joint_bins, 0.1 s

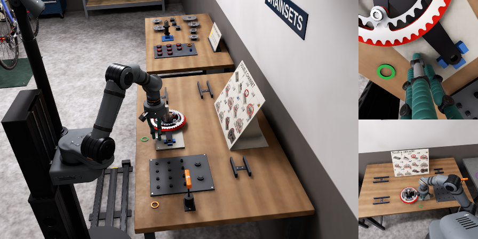R joints 41 -96 32 100 -15 56 -51, 399 205 34, 0 0 -100, 100 1 0, 22. Torso joints 719. Base. Camera 455 -1169 1070, 3 82 -57, 100 -8 -5

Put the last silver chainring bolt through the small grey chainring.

128 128 128 128 128 128 128 18 128 128 128 128
